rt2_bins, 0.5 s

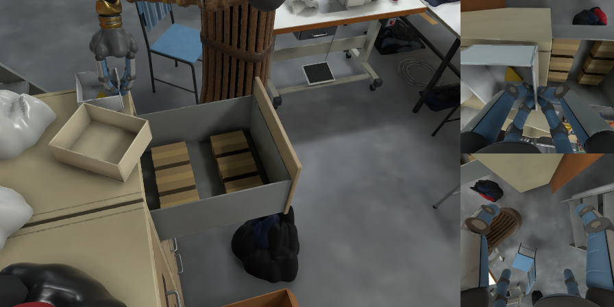R 535 -456 1662, 7 4 -100, -28 -96 -6, 195, tips 0 -110 179, 109 0 179, 0 109 179, -109 0 179. L 750 72 1366, 33 17 -93, -94 1 -34, 2, tips 0 10 178, 12 -2 178, 2 -12 177, -10 0 178. Camera 1273 740 2091, -53 -29 -80, -50 87 2

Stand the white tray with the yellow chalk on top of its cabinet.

0 128 128 128 128 128 128 0 128 128 128 128 128 128 128 128 128 128 128 128 127 128 143 128 128 128 244 128 151 142 156 125 147 134 101 146 102 127 146
